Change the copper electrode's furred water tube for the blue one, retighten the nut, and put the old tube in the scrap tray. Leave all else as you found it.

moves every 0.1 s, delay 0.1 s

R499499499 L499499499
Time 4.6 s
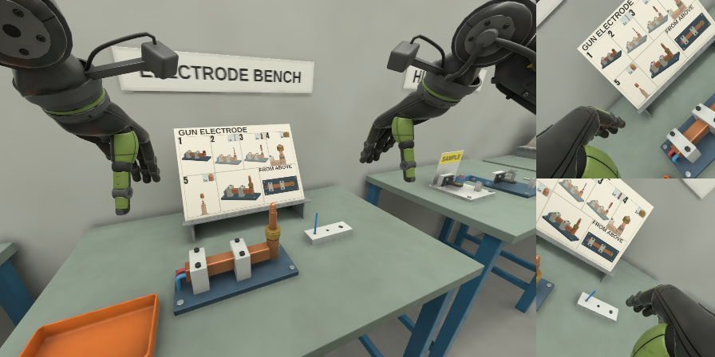C521 R557527346500600501481499598096t515488623i521606624m504606625r487607622l472604602e611524284 L449531324501600500520500402096t515512623i521394624m504394625r487393622l472396602e396514260 E489521

R499496499 L499496499
R499489499e500491500 L500490499e500491500
R500481498e500482500 L500482498e500482500
R500475498e500477500 L499475498e500478500
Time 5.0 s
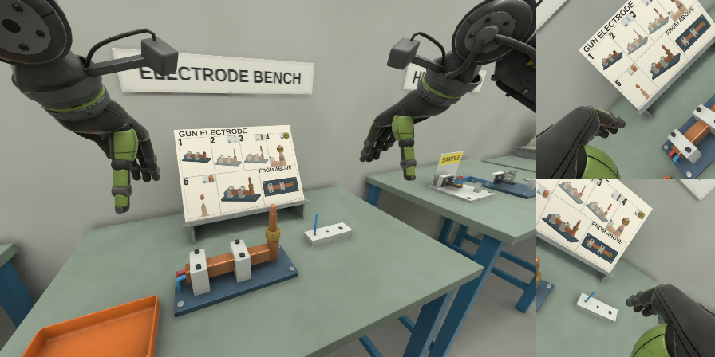C521 R557527346500600501481499598096t515488623i521606624m504606625r487607622l472604602e611524284 L449530324501600500520500402096t515512623i521394624m504394625r487393622l472396602e396513260 E489521

R500473499e498477500 L499473499e501477500
R499475499e499478500 L499476499e501478500
R499479499e500480500 L499480499e499480500
R499485499e503483499 L499485499e497482500
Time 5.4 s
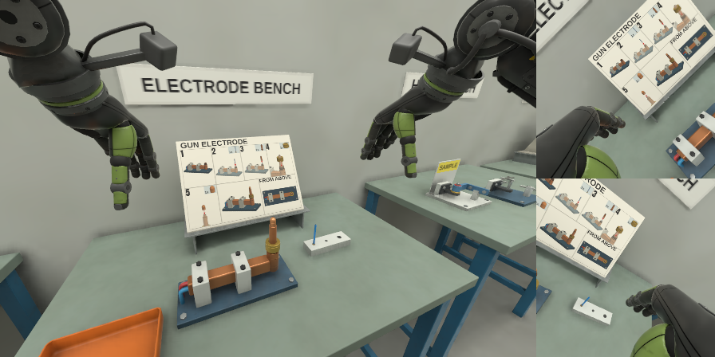C521 R558526346500600501481499598096t515488623i521606624m504606625r487607622l472604602e610523284 L449529324501600500520500402096t515512623i521394624m504394625r487393622l472396602e396513260 E489521

R499493499e503491499 Le498489500
hold
hold
hold
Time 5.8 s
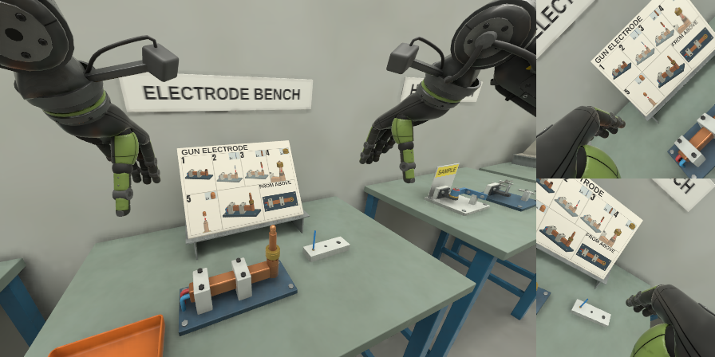C521 R558528346500600501481499598096t515488623i521606624m504606625r487607622l472604602e611525284 L449531324501600500520500402096t515512623i521394624m504394625r487393622l472396602e396514260 E489521

hold
L500498498 B500499500
B504494504
B511484510
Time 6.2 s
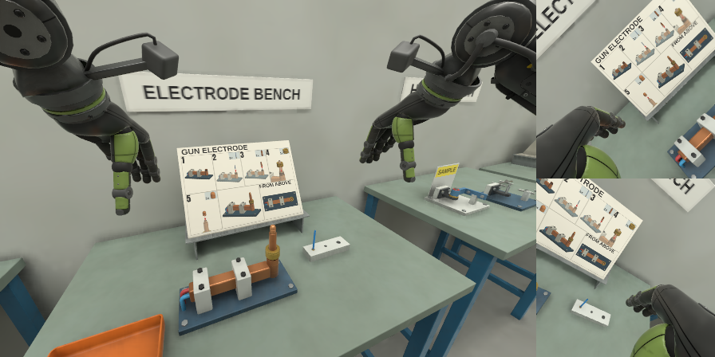C521 R558527346500600501481499598096t515488623i521606624m504606625r487607622l472604602e612524284 L449531324501600500520500402096t515512623i521394624m504394625r487393622l472396602e397514260 E489521

B519472516
B526461521
B531454526
B533451529
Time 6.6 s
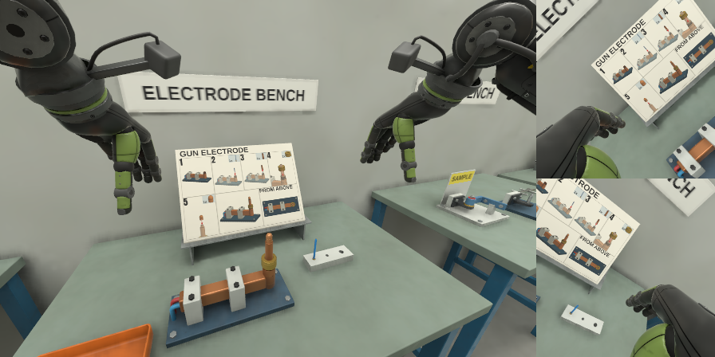C521 R558527346500600501481499598096t515488623i521606624m504606625r487607622l472604602e612525284 L449531324501600500520500402096t515512623i521394624m504394625r487393622l472396602e397513261 E489521

B534450529
B533452528
B529457525
B523465520
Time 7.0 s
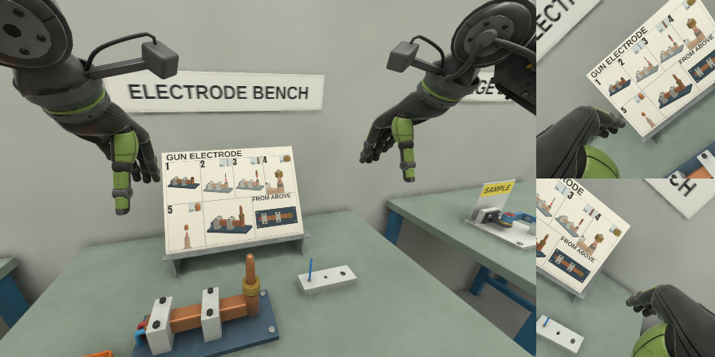C521 R557528346500600500481500598096t515488623i521606624m504606625r487607622l472604602e610524283 L448531323501600500520499402096t515512623i521394624m504394625r487393622l472396602e395514259 E489521

B517474515
B509486508
R497497496
hold
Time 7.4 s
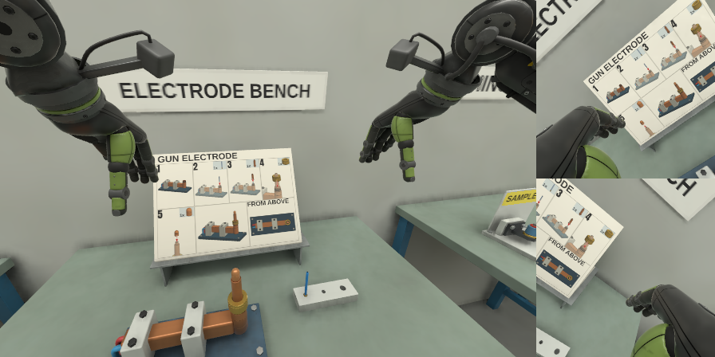C521 R557528345500600500481500598096t515488623i521606624m504606625r487607622l472604602e610524282 L448531323500600500520500402096t515512623i521394624m504394625r487393622l472396602e394514258 E489521

hold
hold
hold
hold
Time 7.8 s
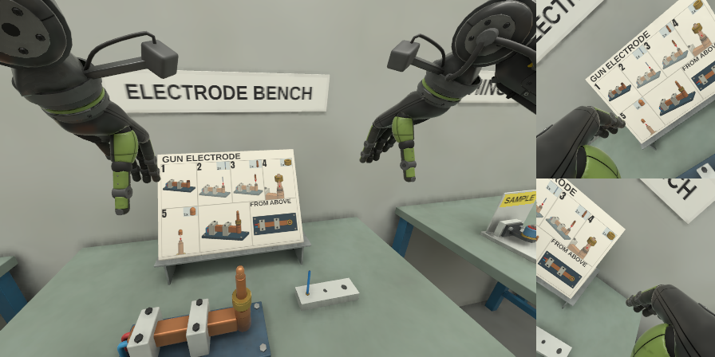C521 R558528346500600501481499598096t515488623i521606624m504606625r487607622l472604602e611524284 L449531324501600500520500402096t515512623i521394624m504394625r487393622l472396602e396514259 E489521

hold
hold
hold
hold
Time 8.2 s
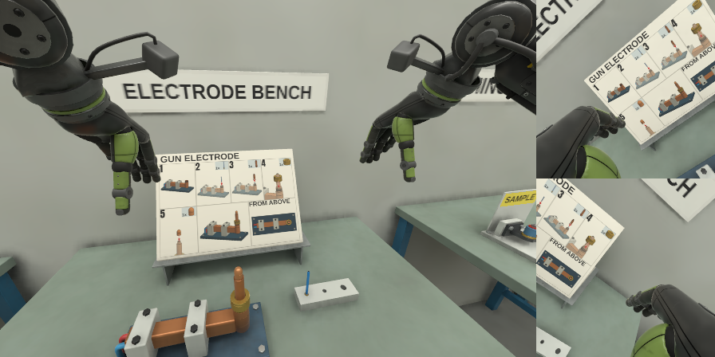C521 R558527345500600501481499598096t515488623i521606624m504606625r487607622l472604602e611524284 L449531323501600500520500402096t515512623i521394624m504394625r487393622l472396602e396514260 E489521

E508508
E529531
E555558
E571575
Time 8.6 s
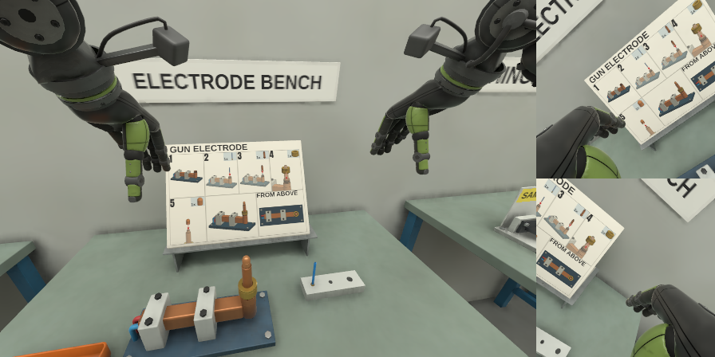C527 R569525340500600501490499600096t515488623i521606624m504606625r487607622l472604602e616522273 L459529329501600500510500401096t515512623i521394624m504394625r487393622l472396602e400511270 E495527

E567571
E545547
hold
hold
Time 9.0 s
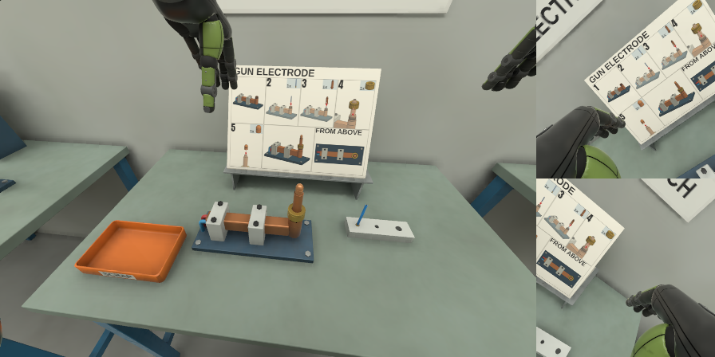C541 R593520324500600501513499599096t515488623i521606624m504606625r487607622l472604602e623517248 L483523338501600500487500401096t515512623i521394624m504394625r487393622l472396602e412506295 E508541

hold
R499499499
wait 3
Li499500500m500508500r500502501
Li497500500m500530494r500525500l501510505
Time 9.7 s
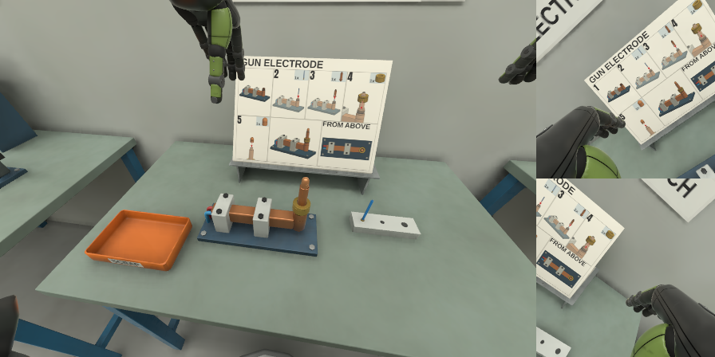C541 R594520323500600501514499599096t515488623i521606624m504606625r487607622l472604602e624517247 L484523338501600500487500401096t515512623i521394624m504396625r487394622l472396602e413506295 E509541

Li495500500m501552474r501555484l504540505
Li495500500m502550454r502558458l507562483
Lm502528458r502536447l506550456
Ll503522457
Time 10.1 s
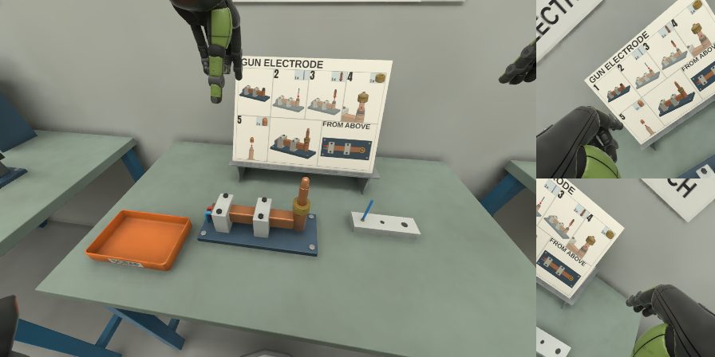C541 R594520323500600501514499599096t515488623i521606624m504606625r487607622l472604602e624517247 L484523338501600500487500401072t515512623i515395624m506455582r489459582l478460585e413506295 E509541

Ll500501478
Lr500500496l500500494
Ll501500498
Ll501500498
hold
Ri501500500r500492501l500499501 Ll500500498
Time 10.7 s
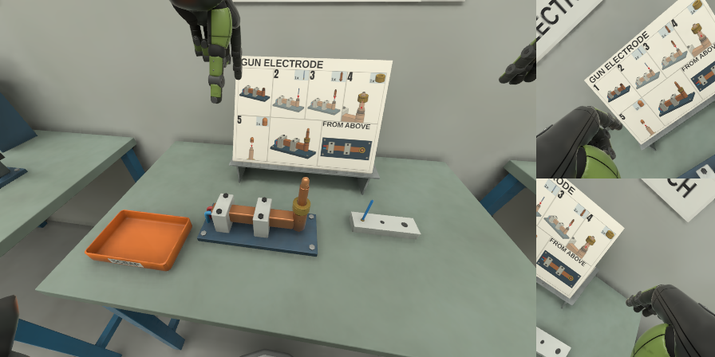C541 R594520323500600501514499599096t515488623i521606624m504606625r487607622l472604602e624517247 L484523338501600500487500401072t515512623i515395624m506456575r490460566l479461562e413506295 E509541

Ri502500500m501500500r500462496l502480507
Rm502500500r502438471l505448498
Ri502500500m502500500r502448450l507438471
Rr503476452l505461452
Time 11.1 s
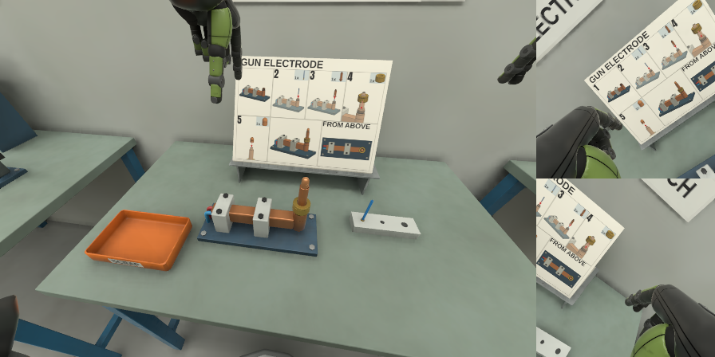C541 R594520323500600501514499599096t515488623i523605624m506606625r489544593l477550598e624517247 L484523338501600500487500401072t515512623i515395624m506456575r490460566l479461560e413506295 E509541

Rl502488465
Rl500501484
Rr500500498
Rl500501497
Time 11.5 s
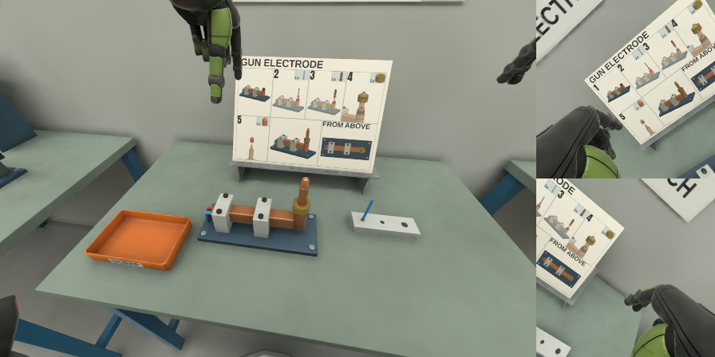C541 R594520323500600501514499599096t515488623i524605624m506606625r490540567l478539561e624517247 L484523338501600500487500401072t515512623i515395624m506456575r490460566l479461560e413506295 E509541

hold
R498499499t500507501i500491501m500493500 L498499499t500494502i500512502
R493501499500501500500t500512501i500485501m500488500 L493499498500501500500t500488501i500517498
R486504500500502500500t500513501i500487500m500488500 L486499497500502500500t500489501i500515496
R476508501500503500500t500512500i500489500m500488500 L475499495500504500500t500490499i500513486
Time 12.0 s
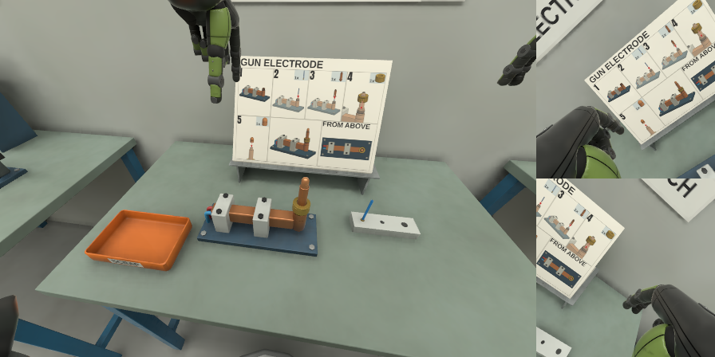C541 R592521323500600501515500599083t515497624i524593626m506597625r490540566l478539560e623516248 L482523338500600500486500401055t515503625i515410624m506456575r490460566l479461560e410507295 E509541

R466511501500504500500t500511500i500495500m500488500 L464499494500506500500t500491494i501512485
R456514502500505500500t500506500i500495500m500495500 L454499492500507500500t500489488i502510489
R451517503500506500500t500504500i500497500m500496500 L448499492500508500500t501489484i502510496
R451519503500507500500t500510500i499495500m500496500r500500499l501500499e482484517 L447499492500508500500t501489487i502511499e465521479
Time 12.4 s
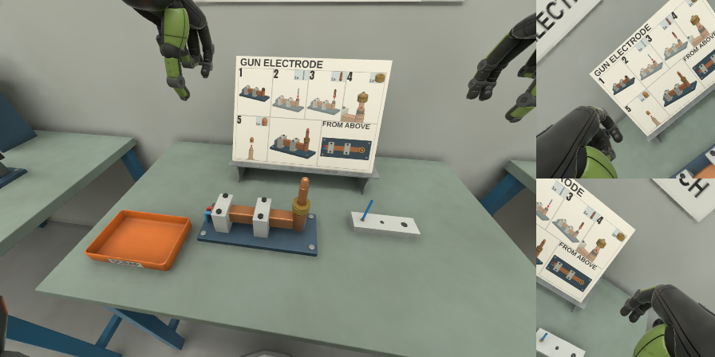C541 R577527324500600501522499598062t515508624i524585625m506586625r490540566l478539560e619513253 L466523335500600500477500403034t516489616i517425608m506456575r490460566l479461560e396515289 E509541

R451519503500507500500t500501500i500499500m500499500 L449499492500508500500t501489494i500505500e469520478
R451518502500506500500t500510499i500495500m500494499r500500498l500500498 L455498492500507501500t500490498i500505500
R451519503500506500500t500496500i500501500m500501500r500500501l500499500 L463499493500506501500t501490499
R453519503500507500500t500496500m500501500r500500501l500500501 L476499496500504500500t500501499i501504499m500500499l500499499
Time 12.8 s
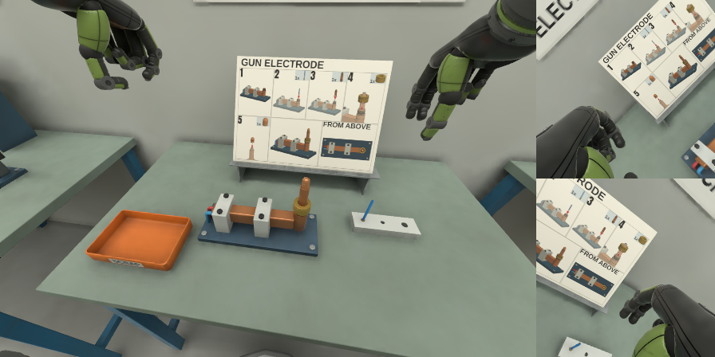C541 R555535326501600500531499595050t515516624i524580625m506581625r490540565l479539559e609506263 L445523332500600500466500406016t517476607i517434608m506456575r490460566l479461560e385524281 E509541

R453519503500507500500i500503500 L486499497500503500500t500494497i502511495m500500497r500500497l501500498
R453518504500506501500e461486524 L494499498t500499500i500501500m499500500r501500500l501500500
R455517503500506501500 Li499497502m500500501r500500501
R460516502500506500500 L502498499t500500501i499497502
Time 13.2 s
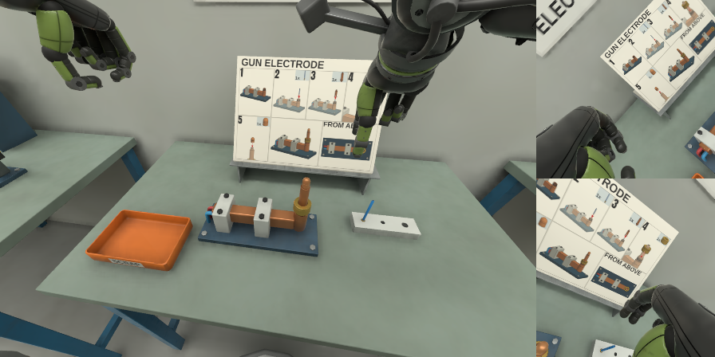C541 R534544327500600500541500591058t515510624i524583625m506583625r490540566l479539560e592500273 L440524331500600500462500407009t517472605i518440606m506456573r490460565l479461559e384526279 E509541

R466514501500505500500 Lt501498501i500498501
R477509501 Li500499500
R487505500500502501500 Lt500499500
hold
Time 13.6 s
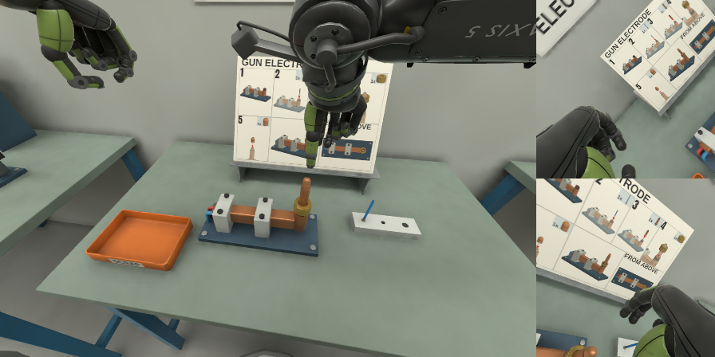C541 R521550328500600500547500588058t515510624i524583625m506583625r490540566l479539560e582499279 L440523331500600500462500407009t518470607i518436608m507456574r490460566l479461560e384525279 E509541

R500500498
R501499499
hold
hold
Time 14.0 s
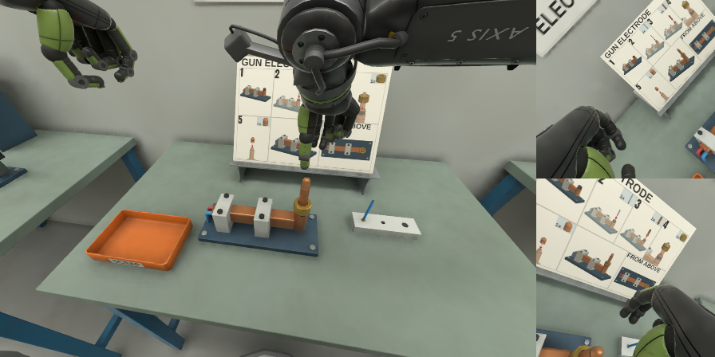C541 R520550328500600500547500588058t515510624i524583625m506583625r490540566l479539560e581499279 L440523331500600500462500407009t517470606i518436608m507456574r490460566l479461560e384525279 E509541

hold
R502498498 L501498498
hold
hold
hold
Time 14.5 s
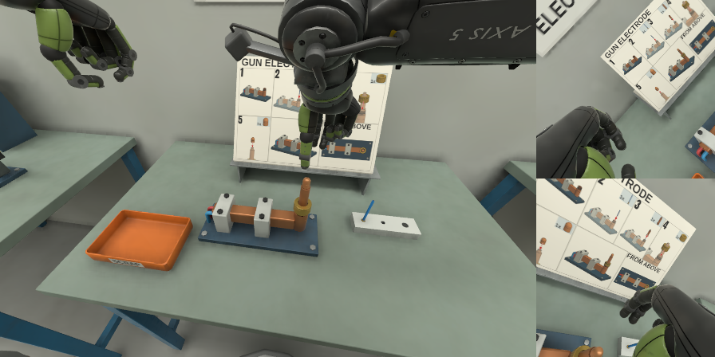C541 R520550328500600500547500588058t515510624i524583625m506583625r490540566l479539560e582499279 L440523331500600500462500407009t517470606i518436608m507456574r490460566l479461560e384525279 E509541

R500501498501504500500
R500503497501511500500
R499508495500521500500 L501498498
R498512495500530500500e470495505
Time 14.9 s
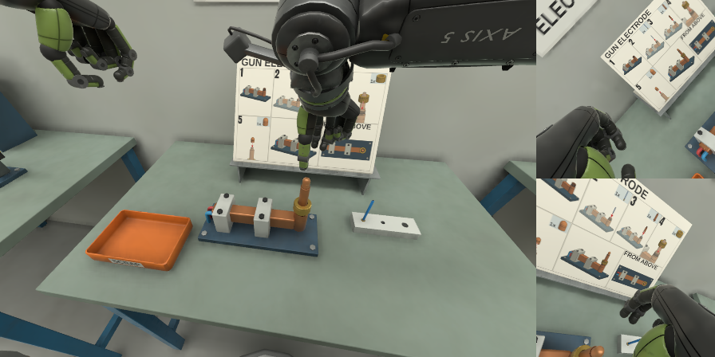C541 R520551328500600500557500582058t515510624i524583625m506583625r490540566l479539560e577498280 L440523331500600500462500407009t517470606i518436608m507456574r490460566l479461560e384525279 E509541

R498513496500538500500
R499511497500543500500e460496505 L501499499
R501511498500545500500e459498504
R501511499501546500500e471513516
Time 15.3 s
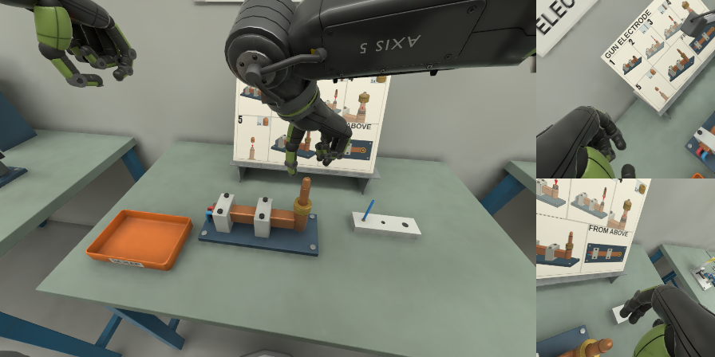C541 R519557326500600500593500537058t515510624i524583625m506583625r490540566l479539560e561496282 L440523331500600500462500407009t517470606i518436608m507456574r490460566l479461560e384525279 E509541

R501512499500546500500e482527526
R502513500499546500500e482521519
R502514500500546500500e479511508
R500512499501545500500e482508505
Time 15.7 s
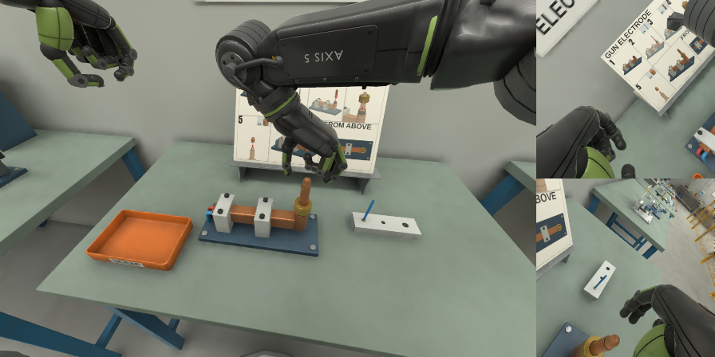C541 R520563326500600500595500469058t515510624i524583625m506583625r490540566l479539560e553504289 L440523331500600500462500407009t517470606i518436608m507456574r490460566l479461560e384525279 E509541

R500512498501546500500e491511508
R501512498500545500500e504517513
R502513499500546501500e518523517
R502513500500546501500e529527517
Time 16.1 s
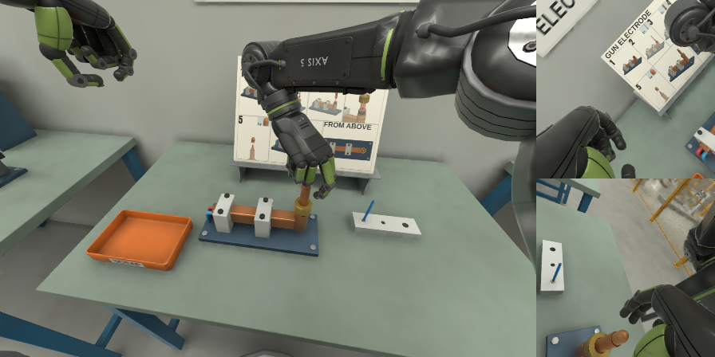C541 R520569326501600501553500415058t515510624i524583625m506583625r490540566l479539560e555511294 L440523331500600500462500407009t517470606i518436608m507456574r490460566l479461560e385525279 E509541

R502513499500546501500e530518510
R502512499500545500500
R501511498500543500500
R500510498500538501500e532505498
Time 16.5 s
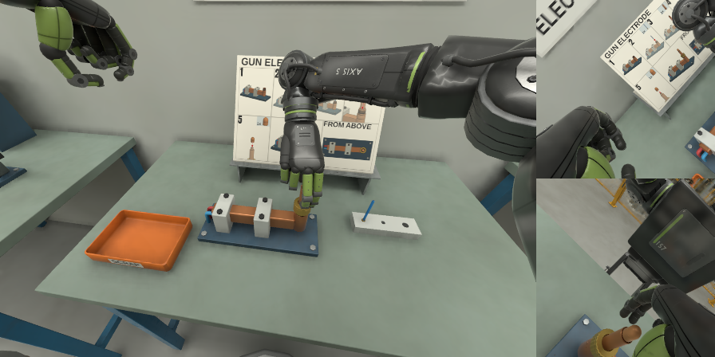C541 R520574326501600500488501401058t515510624i524583625m506583625r490540566l479539560e567516295 L440523331500600500462500407009t517470606i518436608m507456574r490460566l479461560e384525279 E509541

R501509499500527501500e527508499
R502509499500516500500e518509500
R501512499500508500500e512512502
R501513499t500504500i500496500m500496500e507511503
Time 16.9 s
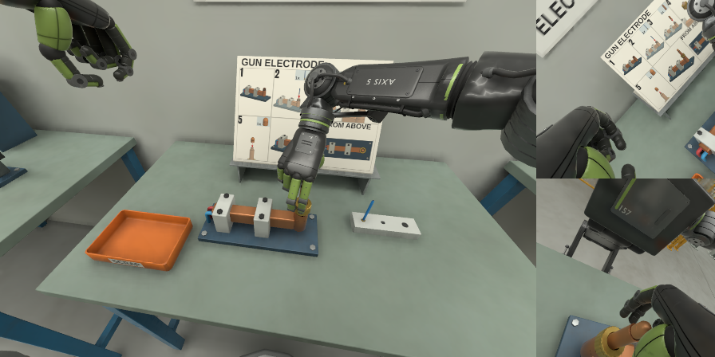C541 R519580326501600500453500412058t515510624i524583625m506583625r490540566l479539560e576520296 L440523331500600500462500407009t517470606i518436608m507456574r490460566l479461560e384525279 E509541

R501512499t501511500i500495500m500495500r500500499l500500499
R501510499t500505500r499500500l500499500
R501506498t500511500i500488500m500488500r499500500
Rt499510500i500488500m500488500r500500501
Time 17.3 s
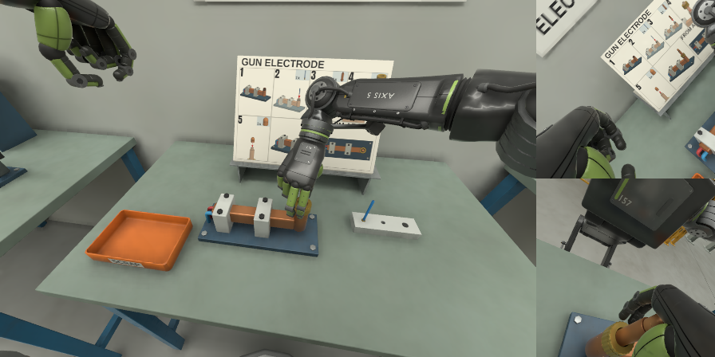C541 R520584326500600500453500412046t515517624i524578625m506578625r490540566l478539560e577522297 L440523331500600500462500407009t517470606i518436608m507456574r490460566l479461560e384525279 E509541

Rt500504499i500498499m500498499r501500500l501500500
Rt502518495i499492498m500494497r500501498l501501498
Rt503533488i498484495m500487494r500500497l501500497
Rt504538484i498480494m500483493r500500497l501500497
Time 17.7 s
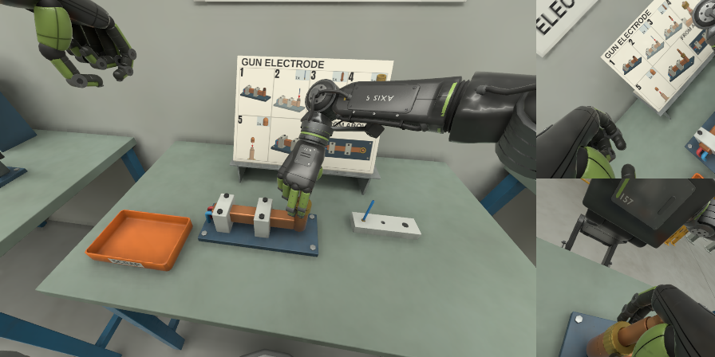C541 R520585326500600500453500412032t515524624i524572625m506570624r490540565l479539559e577522297 L440523331500600500462500407009t517470606i518436608m507456574r490460566l479461560e384525279 E509541

Rt504537485r500500497l501500497
Rt503532488i498482495m499485495r500500497
Rt503531489m499486496r500500497l500500498
Rt504535487i497480495m499484495r500500497l500500498
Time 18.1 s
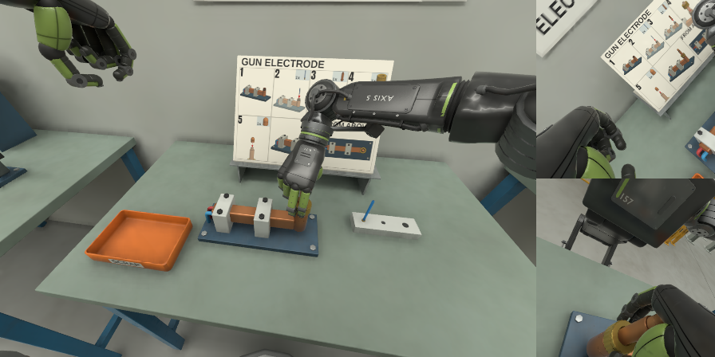C541 R520585326500600500453500412030t515525624i524571625m506569624r490540561l479539555e577522296 L440523331500600500462500407009t517470606i518436608m507456574r490460566l479461560e384525279 E509541

R500498499500499500500t504528490i498484496m500488496l500500498
R500498499500492500500t503527491i498486496m500489496r500501497l500501498
R500499499501482500500t503525492i499486496l500501498
R501499498501466500500t502526491
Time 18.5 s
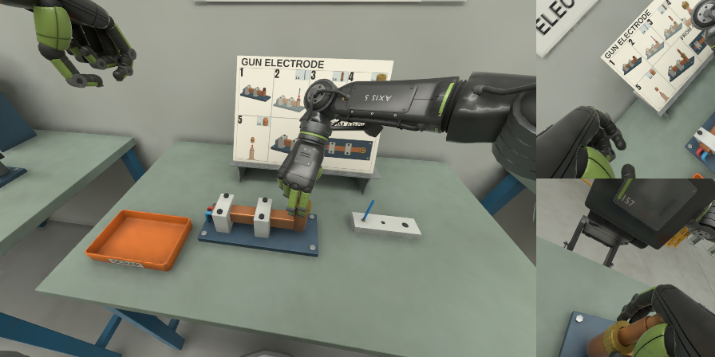C541 R519584326500600500461500408031t516524624i524571625m506569624r490540558l479540553e574523298 L440523331500600500462500407009t517470606i518436608m507456574r490460566l479461560e384525279 E509541

R501499498500452500500t502527491i498485496r499501499l500501499
R501499499500446499500
R501499499500445499500t503533488i498482495m500486495r500501499l500501499
R502499499500445500500t503536485i498479494m500484493r500502499
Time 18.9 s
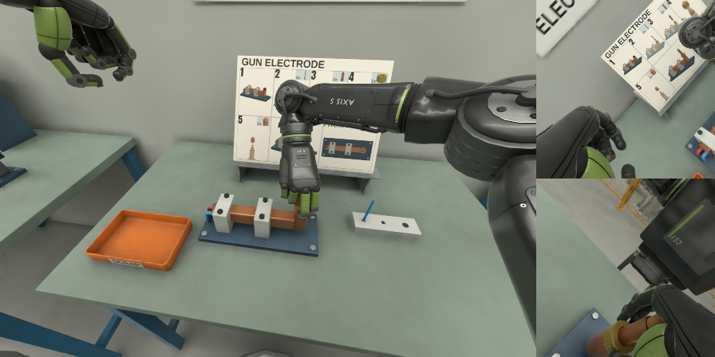C541 R520585326500600500530500405031t516525624i523571625m506569624r490541557l478541551e562525301 L440523331500600500462500407009t517470606i518436608m507456574r490460566l479461560e384525279 E509541

R502498499500444500500t503537485m500483493
R502499499501445499500i497480494
R502499499501444500500t504536486m499484494
R502498500500445500500e506481491
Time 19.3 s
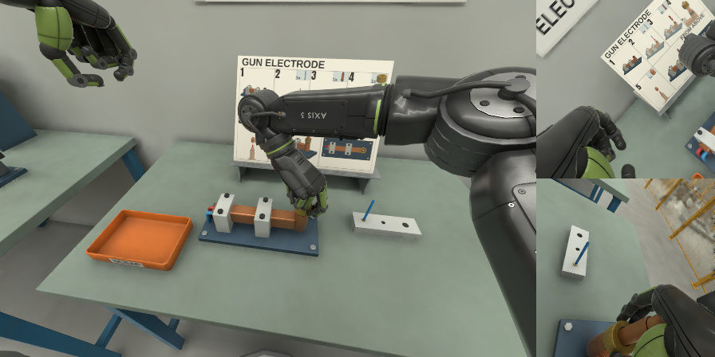C541 R520584326500600501591500458030t515525624i524571625m506569624r490543556l478541551e560521299 L440523331500600500462500407009t517470606i518436608m507456574r490460566l479461560e384525279 E509541

R502498500500445500500t504534487i498482495m499485495e506470485
R502499500500445500500
R502499500500445500500t504533488i498483495m500486495e526485488
R502499500500445500500
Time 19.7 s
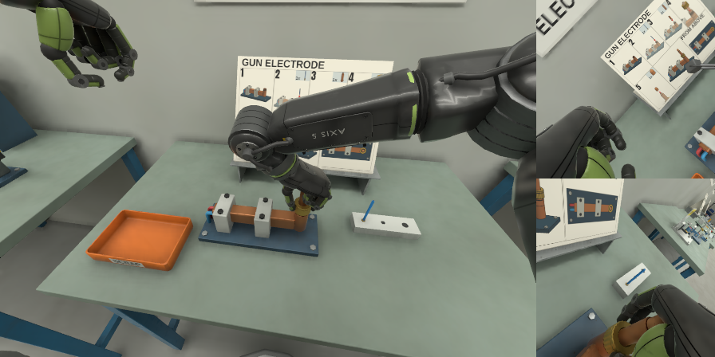C541 R520585327500600500592500540030t515524624i524570625m505569624r490543556l478541551e568512294 L440523331500600500462500407009t517470606i518436608m507456574r490460566l479461560e384525280 E509541

R501499500500445500500t504531489i498484496m501487495
R501499500500445500500
R501499500500445501500e550510485
R501500500500445501500m500488495
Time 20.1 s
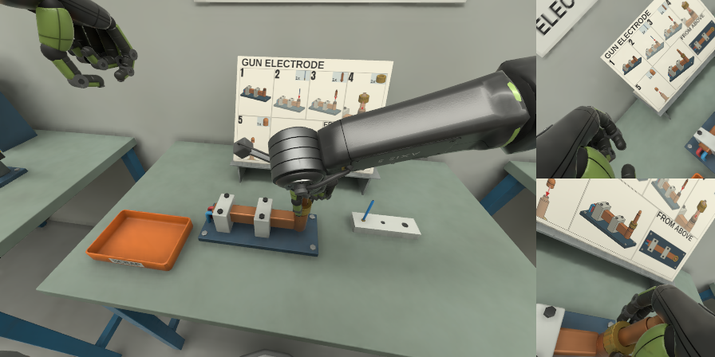C541 R520584326501600500533499594031t515524624i524571625m506569624r490543556l478541551e587513289 L440523331500600500462500407009t517470606i518436608m507456574r490460566l479461560e384525279 E509541

R500500500500447501500
R500500500500460501500t503530490
R500500500500474501500t502523493i499488497m500491497e521511491
R500500500500487501500t501508498i500496499m500497499
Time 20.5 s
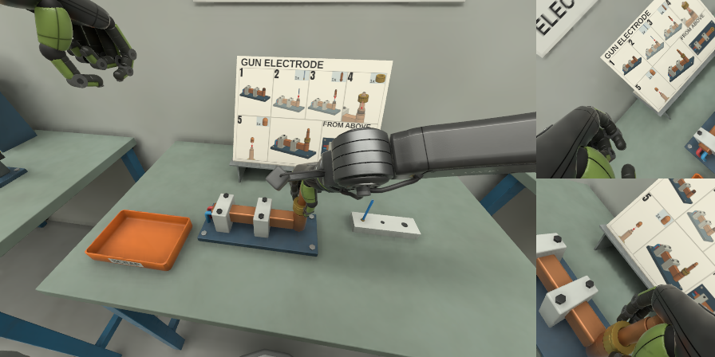C541 R519584326500600501466499594031t515524624i524571625m506569624r490543556l478541551e602520283 L440523331500600500462500407009t517470606i518436608m507456574r490460566l479461560e383525279 E509541

R500500499500498500500t500499500i500501500m500501500
R500500499499509500500t500497500i500504500m500503500
R500499499499519500500t500496500i500505500m500505500
R500499499500534500500t500492500i500508500m500509500r500498504l500499504
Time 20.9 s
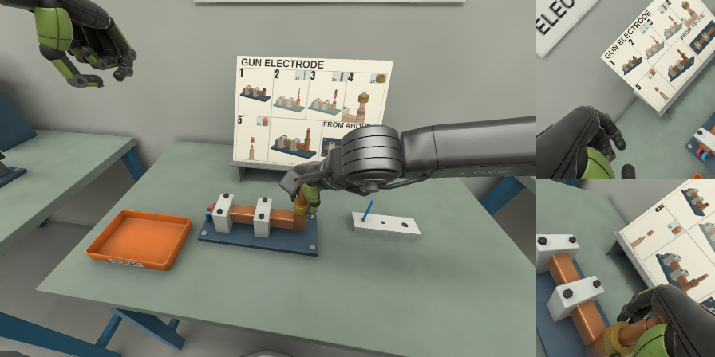C541 R520584326500600500469500595037t515521624i524573625m506571624r490543556l478541551e600519284 L440523331500600500462500407009t517470606i518436608m507456574r490460566l479461560e384525279 E509541

R501499499501548500500t500494500i500504500m500506501r500499504l500499503e457480515
R501499499501555500500t500497500r500498507l501498505
R501498499500556499500l500500503
R500498499500556499500t500501500r500501503l500500503e448492514
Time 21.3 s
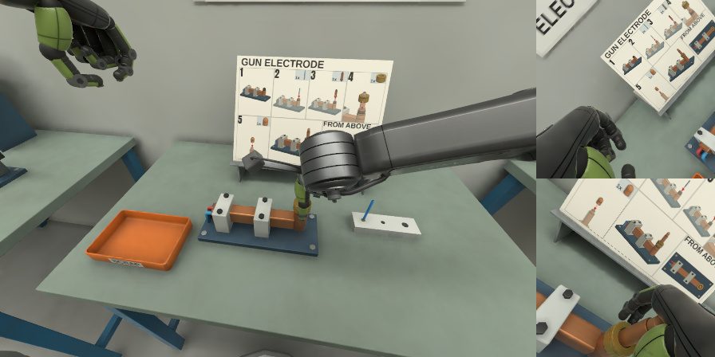C541 R520584327499600500537500593049t515515624i524578625m506578625r490541562l478540555e581512291 L440523331500600500462500407009t517470606i518436608m507456574r490460566l479461560e384525279 E509541

R501498498500556499500r500500502l500500502
R501498498500556500500r500500502
R501499498500556500500l501500501
R501500499500556500500r500499501l501500501e474517513
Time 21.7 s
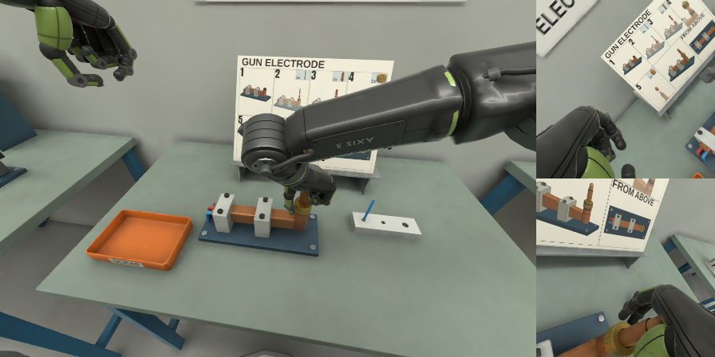C541 R520584326499600500597500524048t515515624i524578625m506578625r490541565l478540558e564514295 L440523331500600500462500407009t517470606i518436608m507456574r490460566l479461560e384525279 E509541

R500499499500555500500e486530517
R501499499500555500500l500499501
R502500499500555500500e493516507
R501499499500555500500
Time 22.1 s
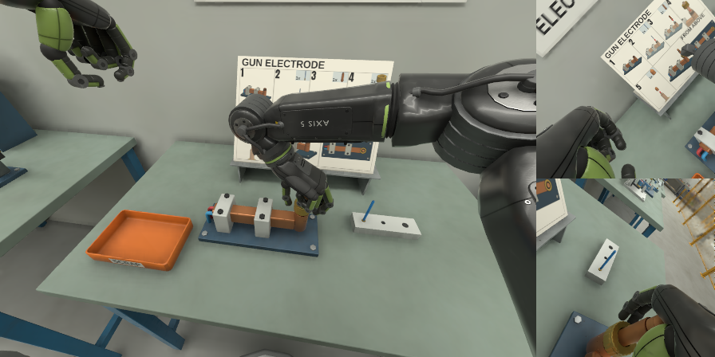C541 R520584326500600501588500453048t515515624i524578625m506578625r490540566l479539559e559523300 L440523331500600500462500407009t517470606i518436608m507456574r490460566l479461560e384525279 E509541

R501499498500555500500
R502499499500555500500
R502500500500555500500t500504500i500495500m500496500
R501500499500555501500t501510499i499495500m500495499
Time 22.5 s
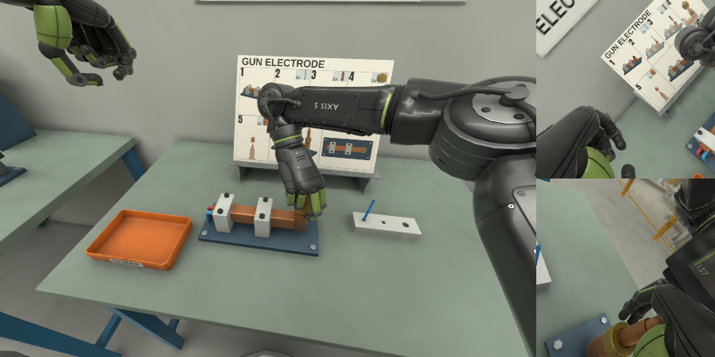C541 R520584326501600500525500403048t515516624i524578625m506578625r490540566l478539559e566526301 L440523331500600500462500407009t517470606i518436608m507456574r490460566l479461560e384525279 E509541

R501499499501553501500t500504500m500497500
R501498498501541500500t501512498i499494499m500494498r500501499l500500499e530492490
R501498498500526500500t502521495i499489498m500489497r500500497l501500497
R500499498500512501500t503531490i499485496m499485495r500500497
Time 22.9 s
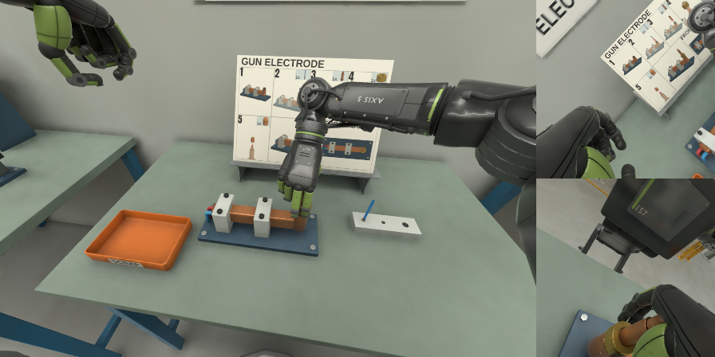C541 R520584326501600500458501409034t515523624i523571625m506572624r490540565l478539559e578524297 L440523331500600500462500407009t517470606i518436608m507456574r490460566l479461560e384525279 E509541

R500499498500502501500t505537485i498483495m499483494r500500497l501501497
R501499499501491501500r500500497l501501497
R500499498501481500500t505538484i498481494m500481493r500500497
R500499498500465500500t503535486i498482495m500482494r500500497l500500498
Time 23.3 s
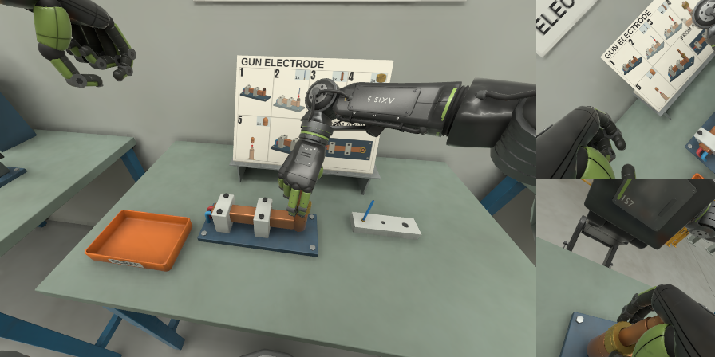C541 R520584326500600501460500408031t516525624i523570625m506571624r490540561l479540555e576525298 L440523331500600500462500407009t517470606i518436608m507456574r490460566l479461560e384525279 E509541

R501499498500451500500t502532488i499484496m500485495r500501497l500500498
R501499498500445500500t501527491i499487497m499487496e464501506
R501499498500443499500t500523493i499489498m499489497r500501498l500501498
R501499498500443499500t500519495i499491498m500491498
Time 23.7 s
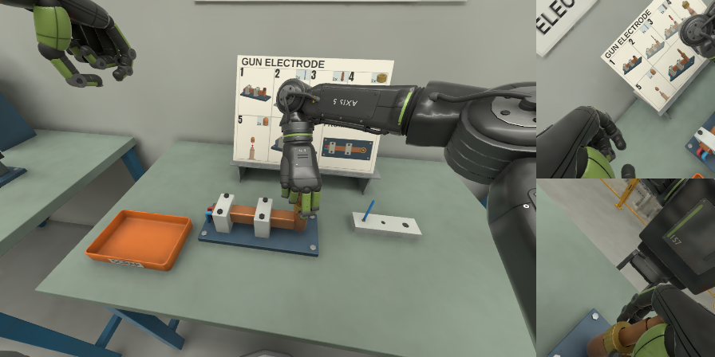C541 R520584326500600501539501408031t516524624i524570625m506570625r490541558l479540552e563526301 L440523331500600500462500407009t517470606i518436608m507456574r490460566l479461560e384525279 E509541

R501499498500444500500t499516496i499492498m500493498r499501499e485489497
R502499498500444500500t499514497i499494499m500494498r499501499l500501499
R502499498500443499500t499513497
R501499499501443499500t499518496i499493499m500493498r500501499l500501500e503478489
